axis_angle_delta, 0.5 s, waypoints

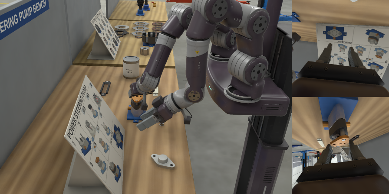R 451 -63 104, 25 -72 -64, 94 33 0, 55. L 414 246 149, 75 -13 -65, 17 99 0, 52. Base. Camera 394 1160 729, 1 -89 -46, -100 -3 2

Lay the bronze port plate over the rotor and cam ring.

right position: 0.0 0.0 -1.2; rotation: -0.74 -0.22 0.63 0.9; gripper: 4.5
left position: 0.0 -0.1 0.0
base: 0.0 0.0 0.0
